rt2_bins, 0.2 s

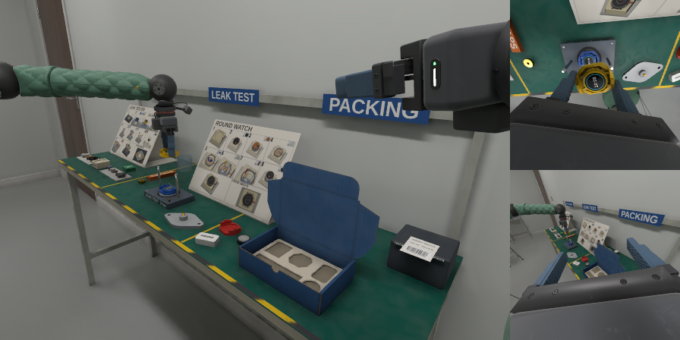R 580 -452 437, 58 81 -10, 81 -56 15, 110. L 764 329 185, 1 0 -100, -29 -96 0, 65. Base. Camera 255 -556 438, 69 65 -31, 69 -73 1

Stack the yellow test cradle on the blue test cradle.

0 128 129 128 128 128 128 0 126 139 94 128 128 117 130 128 128 128
